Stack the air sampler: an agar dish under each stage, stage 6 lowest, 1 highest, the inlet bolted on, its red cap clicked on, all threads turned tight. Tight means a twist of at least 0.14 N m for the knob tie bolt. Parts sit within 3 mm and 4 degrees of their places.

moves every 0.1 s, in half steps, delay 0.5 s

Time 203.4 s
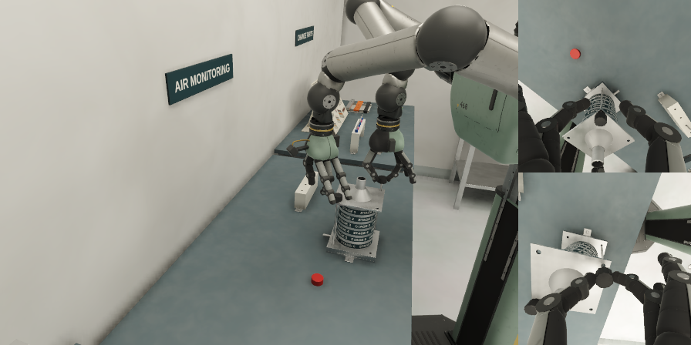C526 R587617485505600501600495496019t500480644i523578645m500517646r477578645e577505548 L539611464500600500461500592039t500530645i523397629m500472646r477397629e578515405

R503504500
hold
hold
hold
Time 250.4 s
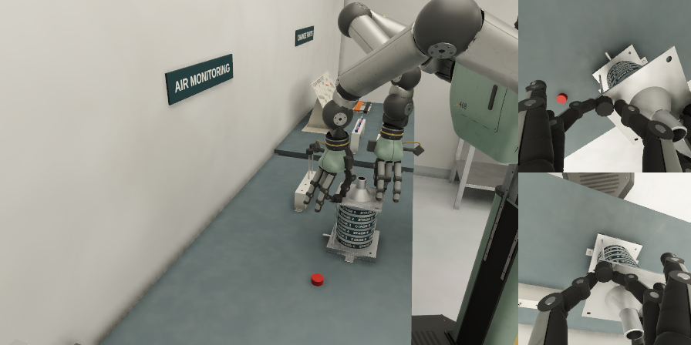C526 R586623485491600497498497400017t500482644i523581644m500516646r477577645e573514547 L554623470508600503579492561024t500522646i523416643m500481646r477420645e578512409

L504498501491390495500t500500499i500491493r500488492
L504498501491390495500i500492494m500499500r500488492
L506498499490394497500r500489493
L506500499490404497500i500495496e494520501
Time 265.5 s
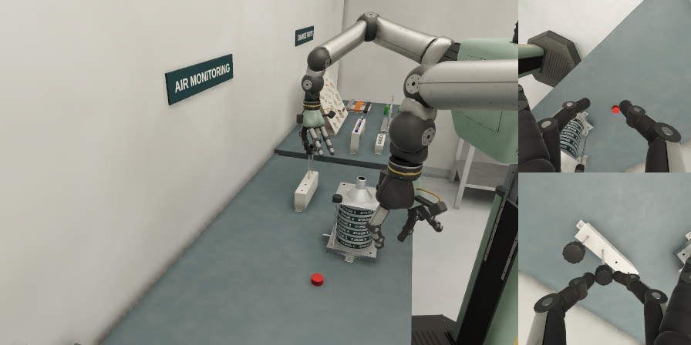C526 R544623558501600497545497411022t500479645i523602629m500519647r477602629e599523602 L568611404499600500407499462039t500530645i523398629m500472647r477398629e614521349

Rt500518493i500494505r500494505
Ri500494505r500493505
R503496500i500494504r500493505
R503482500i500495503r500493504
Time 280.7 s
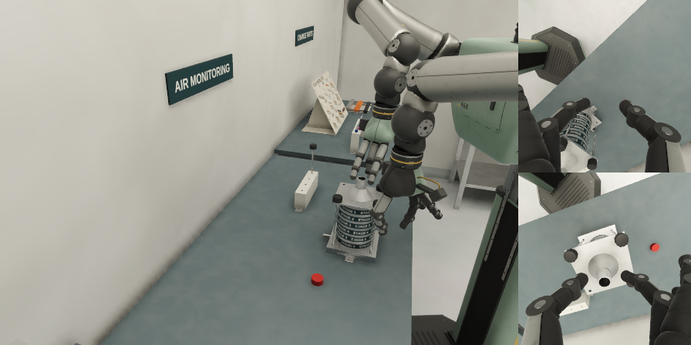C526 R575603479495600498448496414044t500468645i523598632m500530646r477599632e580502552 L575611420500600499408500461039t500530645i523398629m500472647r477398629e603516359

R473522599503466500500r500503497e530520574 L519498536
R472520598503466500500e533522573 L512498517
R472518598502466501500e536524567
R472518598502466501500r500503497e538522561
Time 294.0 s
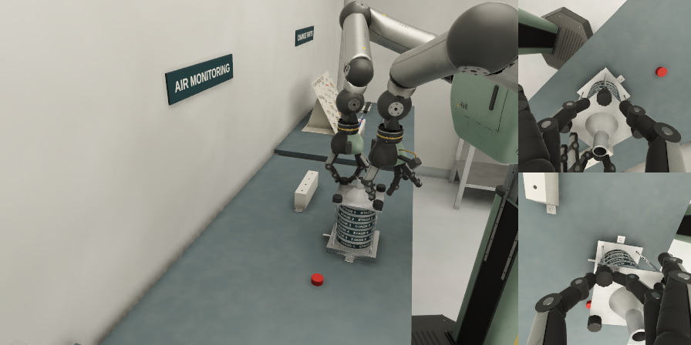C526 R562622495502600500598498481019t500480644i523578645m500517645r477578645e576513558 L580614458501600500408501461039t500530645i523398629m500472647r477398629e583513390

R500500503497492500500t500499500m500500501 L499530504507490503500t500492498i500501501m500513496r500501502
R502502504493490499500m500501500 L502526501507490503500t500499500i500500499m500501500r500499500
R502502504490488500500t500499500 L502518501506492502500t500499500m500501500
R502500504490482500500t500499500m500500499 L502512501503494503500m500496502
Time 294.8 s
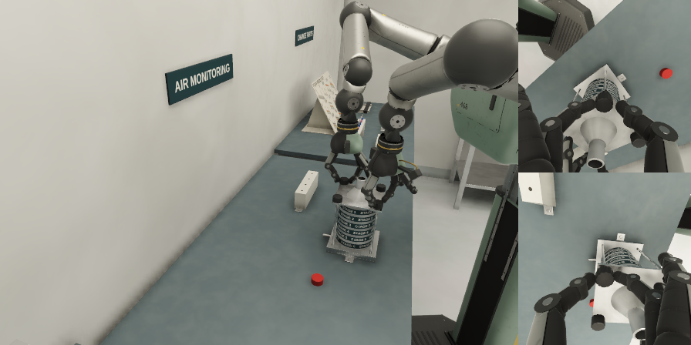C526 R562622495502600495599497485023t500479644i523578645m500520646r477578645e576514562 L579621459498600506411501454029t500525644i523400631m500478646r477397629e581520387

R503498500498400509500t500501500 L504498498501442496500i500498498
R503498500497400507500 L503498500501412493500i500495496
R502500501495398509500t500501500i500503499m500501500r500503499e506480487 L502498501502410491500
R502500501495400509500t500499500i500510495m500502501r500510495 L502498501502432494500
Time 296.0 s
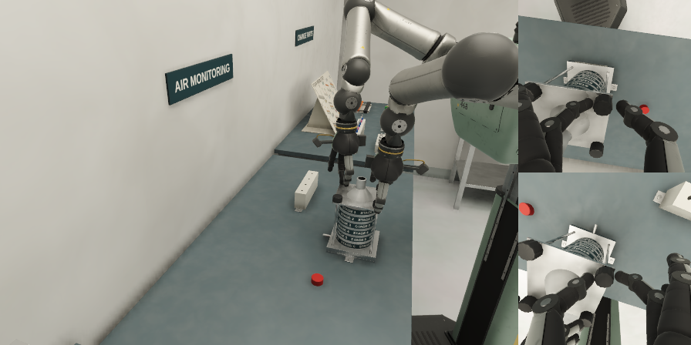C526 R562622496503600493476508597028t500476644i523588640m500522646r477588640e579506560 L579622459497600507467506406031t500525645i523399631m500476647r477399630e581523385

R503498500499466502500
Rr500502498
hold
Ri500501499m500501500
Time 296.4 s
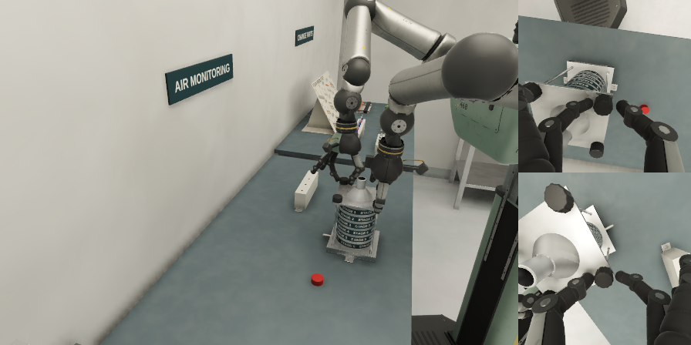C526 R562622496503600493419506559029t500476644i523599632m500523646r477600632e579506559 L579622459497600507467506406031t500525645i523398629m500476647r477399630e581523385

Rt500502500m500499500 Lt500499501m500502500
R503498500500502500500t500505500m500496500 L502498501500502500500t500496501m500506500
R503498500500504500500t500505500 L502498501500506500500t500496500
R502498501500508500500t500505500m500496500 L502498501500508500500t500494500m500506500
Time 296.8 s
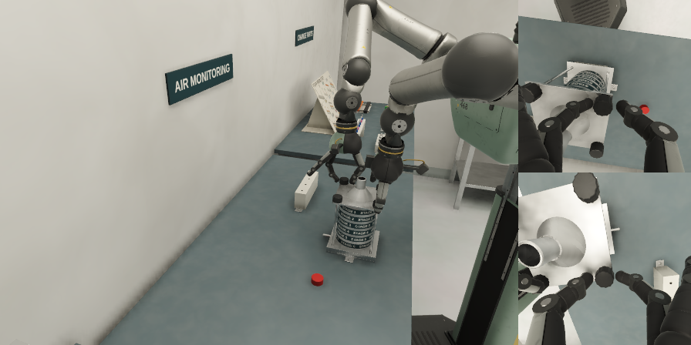C526 R562622496503600493411506546030t500475645i523602630m500523646r477602629e580505558 L579622459497600507467506406031t500525645i523397629m500476647r477399630e581523385

R502498501500512500500t500503500m500501500 L502498501499512502500t500494499m500500499e499494504
R503498500501526498500t500506498i500498502m500491497r500499501 L502498501500524503500t500494500m500500499
R503498500503544497500t500513495i500494505m500482493r500494505 L503500500499542504500t500497499i500501501m500509497r500499499
R500498500502570494500t500517492m500475489 L502500501498572506500t500491496i500505505m500519493r500502501
R500498500503596493500t500516493i500494505r500494505e494516508 L502498501498598509500t500485493i500506505m500528488r500505504e502486507
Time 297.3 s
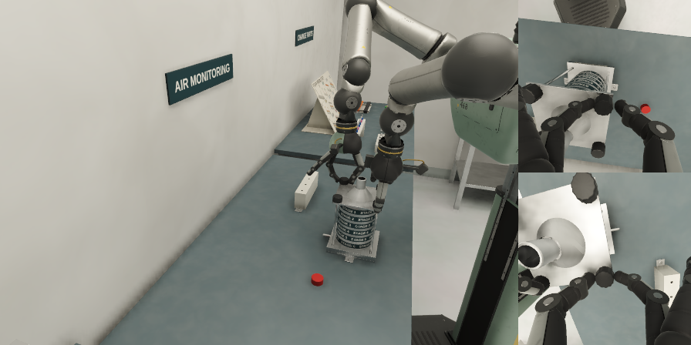C526 R562622496503600492413506549024t500479645i523603629m500520646r477602629e580505559 L579622459497600507463506407024t500522645i523397629m500480647r477399630e581523385

R500498500503610493500t500517493i500494505m500476490r500494505 L502498501498608509500t500484493i500506505m500527488r500507506
R500498500503612493500i500494505r500493505 L500498500497612510500i500506505r500506504
R500496500505612491500i500493505r500493505 L500496500497612510500i500506505m500525489r500504503e502488507
R499496502503612490500i500494504r500493504 L500496500497612510500i500507505r500503502
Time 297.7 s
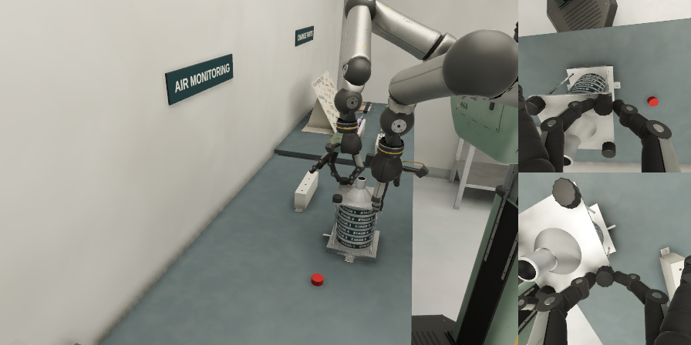C526 R562622496503600493434507575020t500480645i523598633m500518646r477598633e579507560 L579622459497600507435504424021t500520645i523398630m500481647r477400631e581522386

R499498502502610491500i500497502r500493504e497518510 L500496500498610509500i500506504r500505503e505484504
R499498502503612493500i500496502r500493504 L500496500497612510500t500484493r500503502
R500496503505612491500i500496502r500493504 L502496501498610512500i500504503r500503502
R500496503505612491500 L500496500498612512500i500505503r500503502e505486504
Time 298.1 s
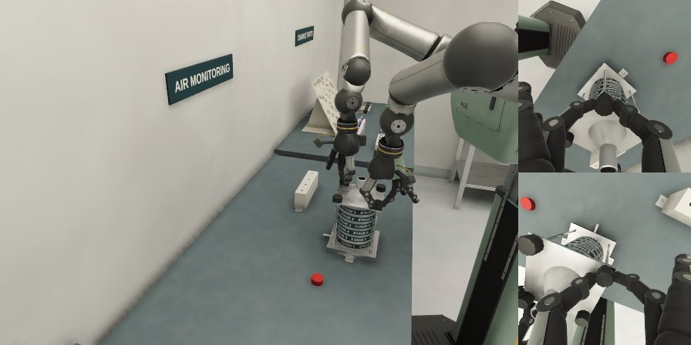C526 R562622495503600493511507599020t500480645i523592638m500518646r477591638e577512562 L579622459497600507400497497019t500519645i523405636m500482646r477409638e581519387

R500498503505612491500i500496502r500495502 L500496500498612512500
R502498504503612490500i500495502e497518507 L502496501498612512500t500483493i500501500m500524490r500501500
R502496504502606491500 L502496501498604509500i500501500
R502496504503592493500t500515494i500496502m500475488r500499501 L502496501498592509500i500502501r500501500e503486505
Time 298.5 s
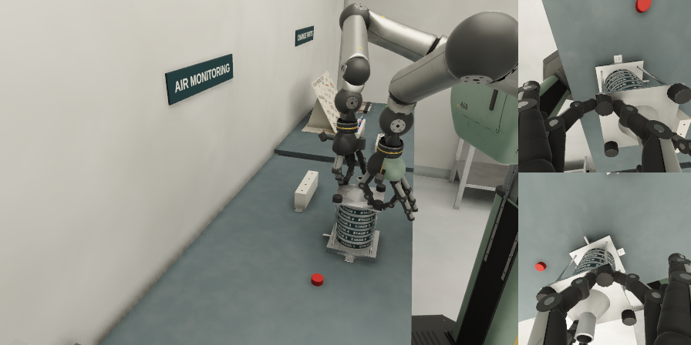C526 R562622495502600493574503567020t500480644i523587641m500518646r477585642e577515564 L579622459497600507423494564019t500519645i523411640m500482646r477412640e582516388

R503498503502556494500i500497502 L502496501501558506500i500504502r500503502
R503498503501520498500 L502496501500520503500i500504502r500505502
hold
hold
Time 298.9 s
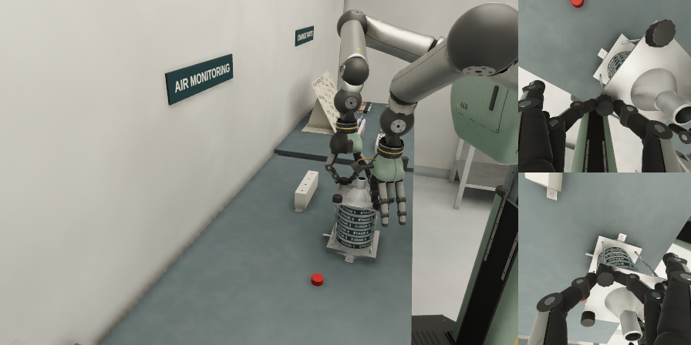C526 R562622495503600492600497492019t500481644i523582643m500519647r477579645e576520566 L579622459497600507495493600019t500520645i523415642m500483646r477415642e583514389

R503496503500494500500t500511496m500480491 L500496500502496501500t500487495i500501501m500518494r500501500
R503496503500486500500t500504499m500493498 L502496501503488500500t500495498i500501500m500506498r500499500
R503496503499470502500t500499500m500501500 L502496501503470497500t500501500i500499500m500499500
R503498503497450503500 L500498500501450496500
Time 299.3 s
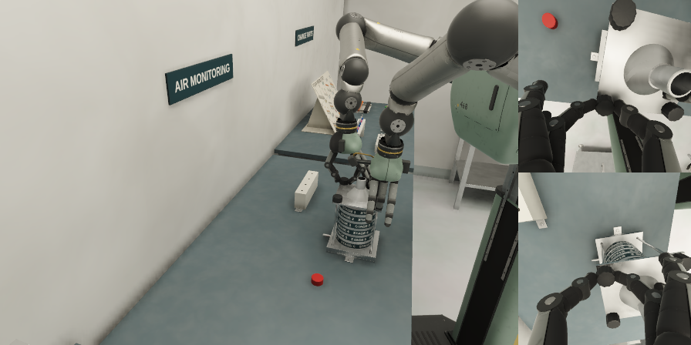C526 R562623495502600493591495458019t500482644i523579645m500519647r477578645e575522567 L579622459497600507529494596019t500520645i523419644m500483646r477418644e583512391

R503498503498422506500t500499500 L502498501502424494500t500501500e498508496
R504498501497400507500t500499500m500500499e503480490 L504498501503402493500m500500499
R504498498495390509500t500497500i500501500m500502500 L506498499503390490500t500503500m500498500
R503498500497388510500m500503500 L503500500503388490500
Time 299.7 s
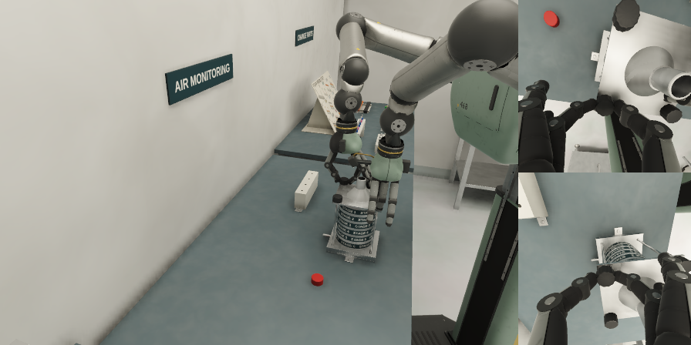C526 R562622495502600493595496468022t500481644i523578646m500521647r477578645e575521567 L579622459497600507519493598021t500521645i523420644m500481646r477419644e583512390

R503498500497390510500t500498499m500502500e503480487 L503500500502390491500m500499500e495514496
R503500500498388509500t500499500i500505497r500506497 L503498500502388491500
R503498500497388507500t500499500i500509495r500511494 L503500500502388491500
R503498500495386509500i500509495e506480489 L503500500503386490500i500497498r500496498e498514496
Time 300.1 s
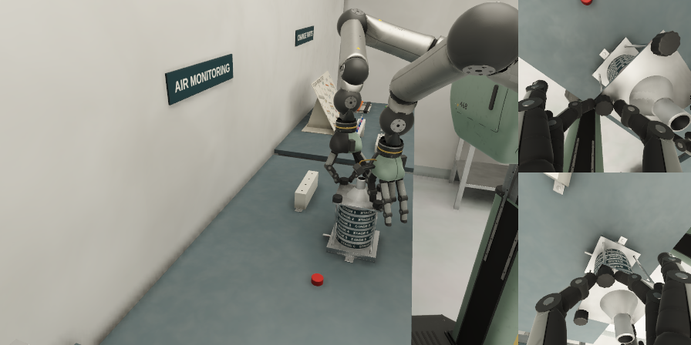C526 R562622496503600493597499525024t500479644i523578646m500521647r477578645e576519566 L579622459497600508462492592024t500522645i523418644m500480646r477419644e583513389

R502498501495388509500i500507496 L503498500503388490500i500491494m500499500r500488492
R503498500495388509500 L503498500502388491500i500490494r500487492
R503498500495390509500i500505496r500505497e505478484 L503500500502390491500i500489492r500487491e497514497
R503500500497388510500i500505496r500506496 L502500501502388491500i500489492r500490493
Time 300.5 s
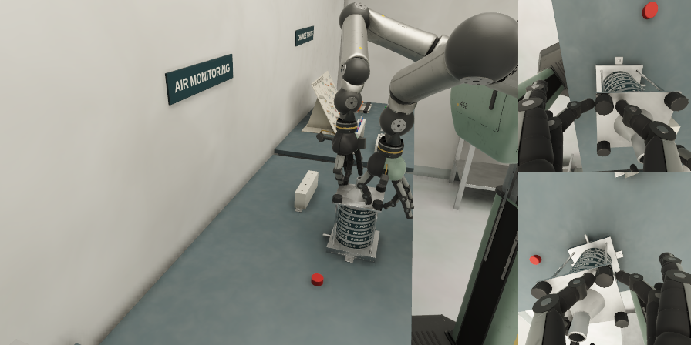C526 R562622496503600493538505593028t500477644i523583643m500523647r477582643e577514563 L579622459497600507403495524028t500525645i523418644m500478646r477419644e582518387

R503498500497396510500t500499501i500508494r500509494 L503498500502398491500i500491493r500492494
R503498500497412507500i500509493r500508494 L503498500503412493500i500492494r500494495e500510497
R502498501497448503500i500508494r500507494 L503498500501446496500i500495496
R502498501499480502500t500499500i500506495r500505496
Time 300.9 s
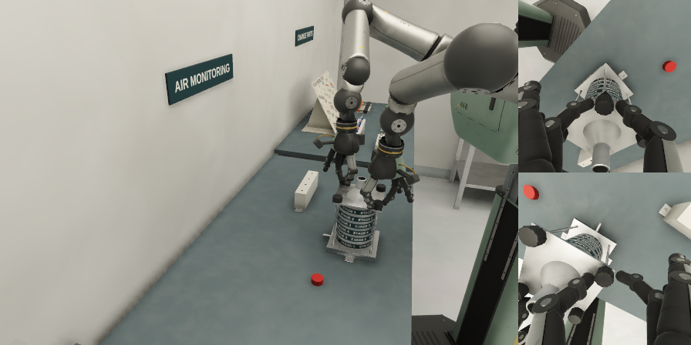C526 R562622496503600493466508594029t500477644i523589640m500523647r477589640e578510562 L579622459497600507412501453029t500525645i523410639m500478646r477408637e581520386

Rr500503497 Lr500497498
Rr500504496
Rt500502500m500498500r500503497 Lt500498500m500501501r500498498
R504500498500504500500t500505500i500502498m500495500 L502500501500502500500t500494500m500504501r500499499
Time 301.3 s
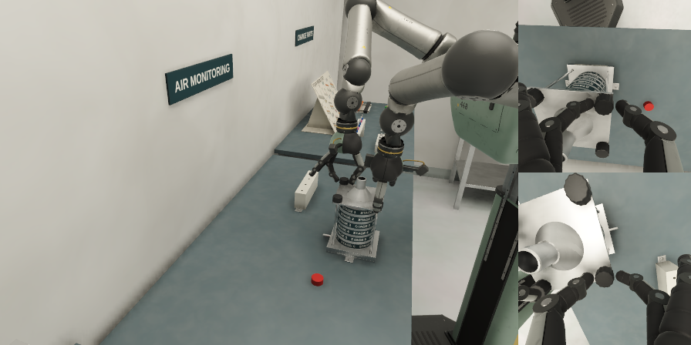C526 R562622496503600493412506547030t500476645i523599632m500523647r477599632e579505559 L579622459497600507465506406029t500525645i523399630m500477646r477399631e581522386

R504500498500506500500 L502500501500504500500m500504500
R503498500501508498500t500505500m500495500 L502498501500508500500t500494500m500506500
R502498501501512498500t500505500m500499500 L502498501500512503500t500499499m500503499
R503498500501524498500t500503499m500494498 L502498501500526503500t500493497i500501501m500512496r500503502
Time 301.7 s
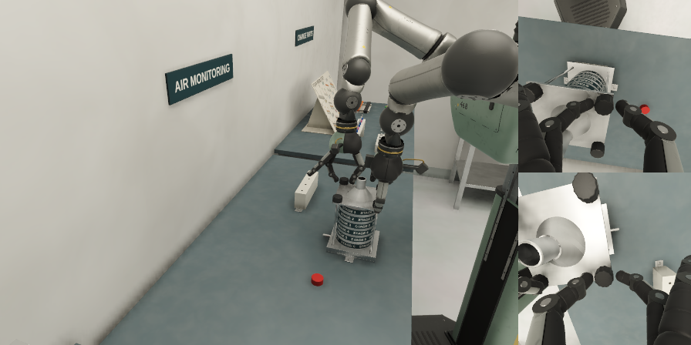C526 R562622496503600493411506545030t500475645i523600631m500523647r477600632e580505559 L579622459497600507466506406029t500525645i523398630m500478646r477398630e581522386

R503498500501542498500t500509496i500500499m500484494r500500499 L502498501499542504500t500487494i500504503m500521491r500506505
R502500501502572494500t500515494i500497503m500475489r500497502e495512506 L500498500498570506500t500482493i500507506m500526488r500506505
R502498501502596491500t500516493i500494505m500474488r500494504 L500498500498596509500t500483493i500507505r500506505
R502498501505610491500t500516493i500494504m500474488r500495504 L500496500497610510500i500506505r500506505e503484505
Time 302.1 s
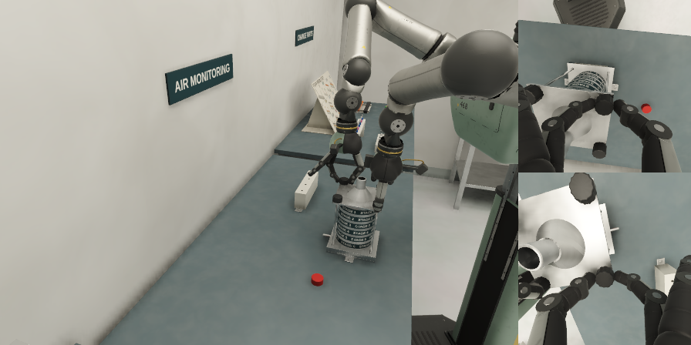C526 R562622495503600493414506550023t500479645i523600632m500520647r477599632e579505559 L579622459498600507462506408022t500520646i523398630m500480647r477397629e581522386

R502498501505610491500i500494504m500475489r500497502 L502496501497610510500i500506505r500507505
R502496501503610493500i500495503r500499501 L502496501497612510500i500507504r500507504
R502496501503612493500i500493504e494520511 L500496500497614510500i500505504r500507504e503484505
R502496501503614490500i500493504r500498501 L500496500497612510500i500504503r500507504
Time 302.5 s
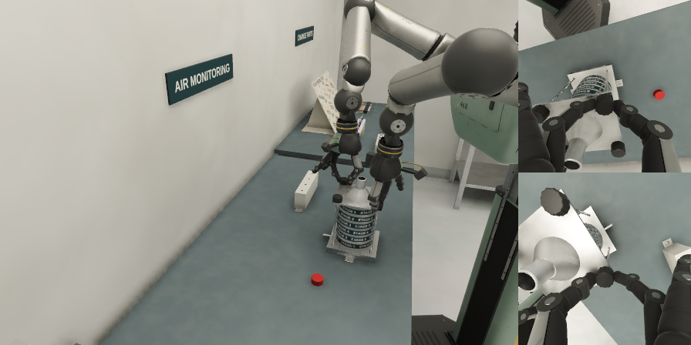C526 R562622495503600493450508586019t500481645i523596635m500518646r477593637e578508560 L579622459497600507421502439019t500519644i523403634m500482646r477403634e581521386

R502496501503614490500i500493504r500499501 L500496500498612512500i500506503r500507504
R502496501503610493500i500494503e495518506 L500496500498610512500i500503502r500507504e505486504
R502496501505612491500i500495503r500498501 L500496500498612512500i500501500r500507503
R502496501503612490500t500516494i500496502r500499501 L500496500498612512500t500483493i500502501m500524490
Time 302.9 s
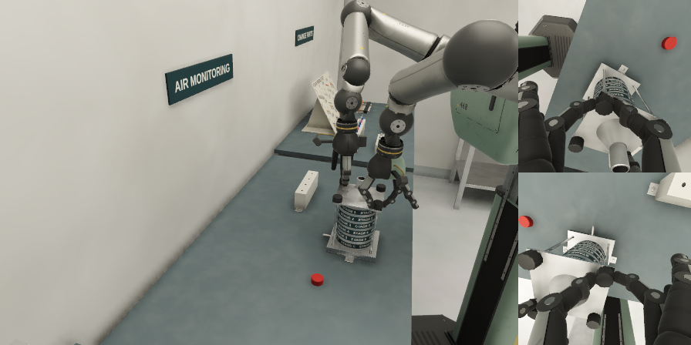C526 R562623495503600493530506595019t500481644i523589639m500518646r477590639e577513563 L579622459498600507402496517019t500519645i523411640m500482646r477412639e582518388

R502496501503610490500e495518506 L499496502498610509500i500502501e503484505
R502496501503602493500m500474488r500498501 L499496502498604509500i500503502r500501501
R503496500503590493500i500499500r500499500 L499496502500592510500
R503496500501556496500 L499496502501556508500
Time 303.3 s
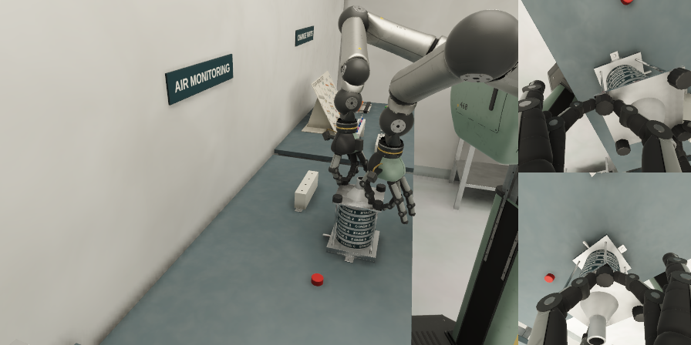C526 R562622495503600493591501541019t500481644i523582644m500518647r477589640e576518565 L580622459497600507447493585019t500520645i523414642m500483646r477419644e582515389

R503498500500522497500i500499500r500498501 L499496502500520503500i500500499
Rr500496502
hold
Li500503501
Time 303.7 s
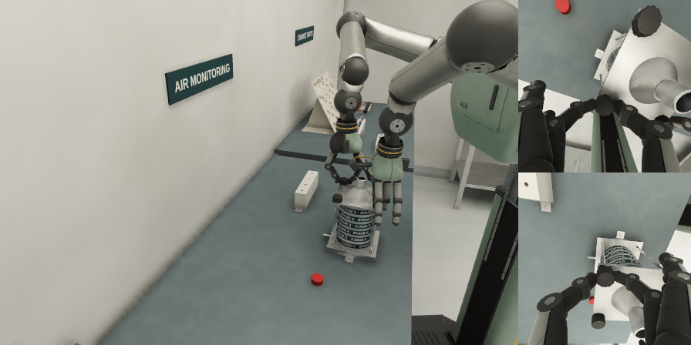C526 R562622495502600493594495468019t500482644i523579645m500519647r477586642e575522567 L580623459498600507520494598019t500520645i523417643m500483646r477422645e583512390

Rm500473487r500497501 Li500505502
R503496500
Rr500497501
Rr500497501
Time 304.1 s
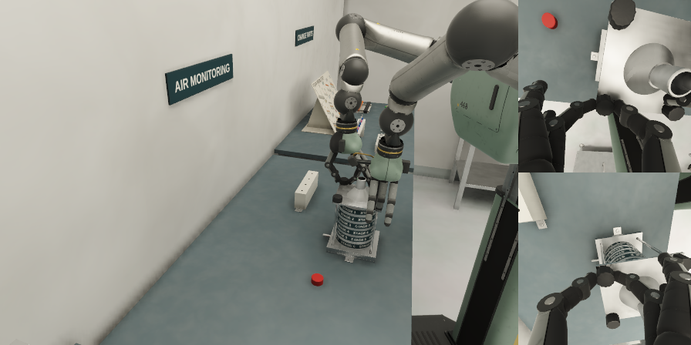C526 R562623495503600493591495458019t500482644i523578645m500519647r477583643e575522567 L580623459498600506530495595019t500520645i523417643m500483646r477422645e583512391

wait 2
R503496500500496500500t500507498m500486495 L499496502502494501500t500491497m500512496
R503496500499488502500t500501500m500499500r500501500 L499496502503486500500t500500499m500501500
R503496500499470502500t500499500m500501500 L499496502503470500500t500501500m500499500
R503498500497452503500e502488494 L500498500503450497500t500501500e500504497
R503498500498424506500t500499499m500501499 L502498501502422494500t500501500
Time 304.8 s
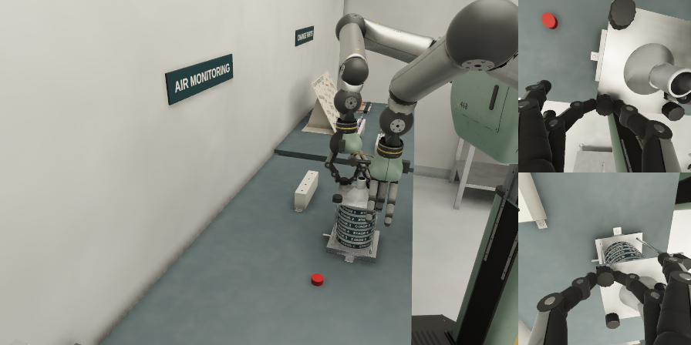C526 R562622495503600493591495459019t500482644i523578645m500519647r477578645e575522567 L580623459498600506530495595019t500520645i523422645m500483646r477422645e583512391

R503498500497400507500 L503498500502400491500t500502500i500498499m500500499r500498499
R504498498495392509500t500497499m500503499e503482490 L504500501503392490500t500503500m500498500e496516492
R503500500497390510500m500503500 L504500501505390491500t500503500
R503498500497388510500 L504498501502388491500m500498500
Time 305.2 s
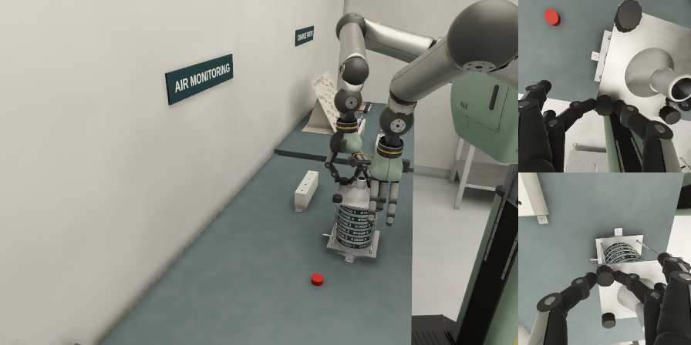C526 R562622495503600493595495469022t500480645i523578645m500520648r477579645e575522567 L579622459497600507519494598022t500521645i523422645m500481646r477422645e583512390

R503498500495390509500t500499500i500507497r500507496e504480488 L503498500502390491500e497512497
R502498501495388509500t500499501i500514493r500514492 L501500498502386491500i500492496r500492496
R502498501497390510500t500499501i500514492r500518489 L503498500502390491500i500485492r500486492
R503498500497388510500i500516489r500515490 L503498500503388490500i500485491r500486492e498514496
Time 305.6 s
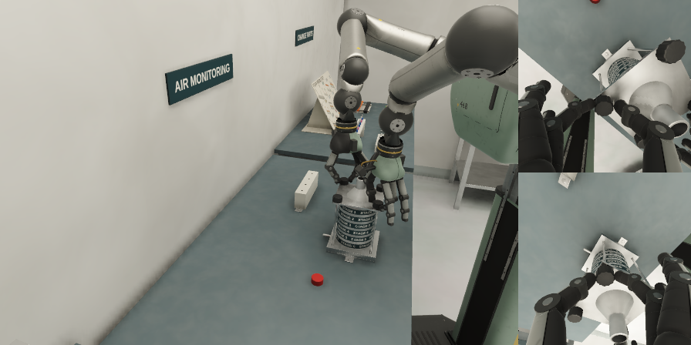C526 R562622495503600493589501545026t500478644i523578645m500522647r477579645e576516565 L579622459497600507444492582027t500523645i523421644m500479646r477421645e582515388

R503500500497390507500r500511492 L503500500503390490500i500487492r500487491
R503500500497388507500i500510492r500507495e505478484 L503500500502388491500i500490492r500490492
R503498500495388509500 L502498501502388491500r500493494
R503498500495398509500 L503498500502398491500i500495496r500494495e498510496
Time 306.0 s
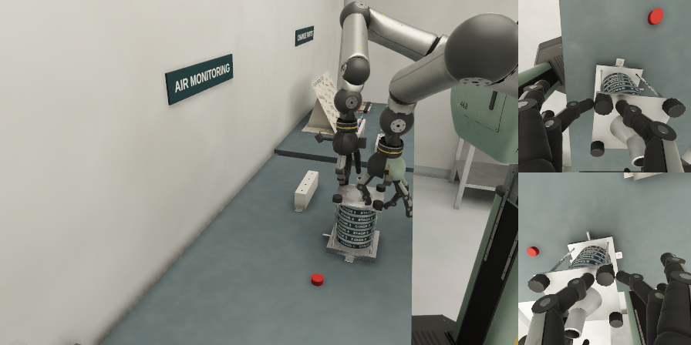C526 R562622495503600493527506596029t500476644i523587641m500524647r477587640e577512563 L579622459497600507401496513029t500525645i523417642m500477646r477417643e581519387

R502498501497412507500r500502498 L503498500502412494500
R502498501498444506500i500501499r500502498 L503498500501444496500m500499501
L503500500
R503498500500498500500 L502500501500498500500
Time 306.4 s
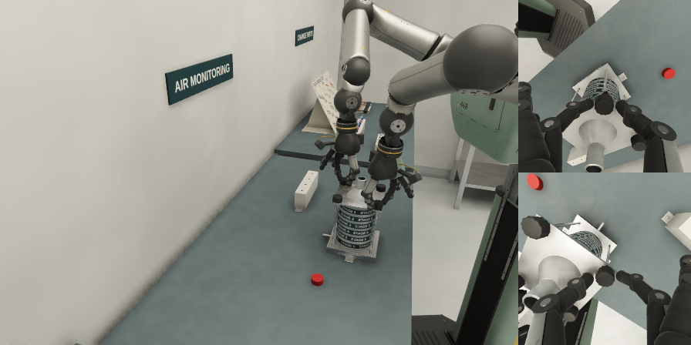C526 R562622495503600493446508584030t500476645i523600631m500524647r477602630e579507560 L579622459497600507424502436029t500525645i523401632m500477646r477402633e581522386

Rr500503497
Rt500501500m500498500r500502498 Lt500498500m500502500
R503500500500502500500t500504500m500495500 L503498500500502500500t500495500m500506500
R502500501500506500500 L503498500500504500500
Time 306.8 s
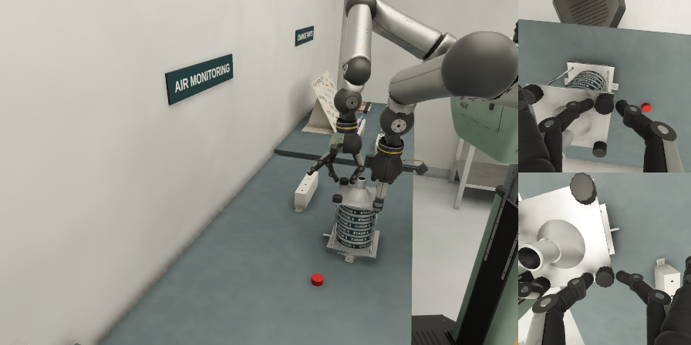C526 R562622495503600493411506546030t500476645i523602629m500524647r477601631e579505559 L579622459497600507466506406030t500525645i523397629m500477646r477397629e581523386

R502500501500508500500t500504500m500495500 L502498501500508500500t500495500m500506500
R503498500501512498500t500504501m500494500 L502498501499512502500t500495500m500501500
R503498500501524498500t500503499i500500501m500494498 L502498501500526503500t500494498i500501501m500510496r500501501
R502498501503542497500t500509497i500496503m500484494r500499500 L502498501499542504500t500488495i500504503m500519492r500504503
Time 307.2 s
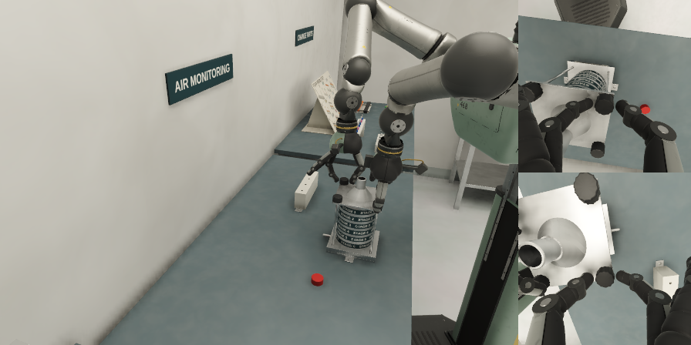C526 R562622495503600493411506546030t500476645i523602629m500523647r477601631e579505558 L579622459497600507466506406030t500525645i523397629m500476647r477397629e581523386

R502500501502572494500t500513494i500494505m500477489r500496503e495512506 L502500501499572507500t500483492i500507506m500527487r500507506e502488504
R503498500503598493500t500508497i500494505m500486494r500494505 L502498501498596509500i500507505m500526488r500507505
R504498501503610493500t500507497i500494505m500488495r500495504 L503496500497608510500t500483493i500506505r500506505
R503498500502612491500t500508497i500494505m500485495r500496502 L503496500497612510500i500506505r500506505
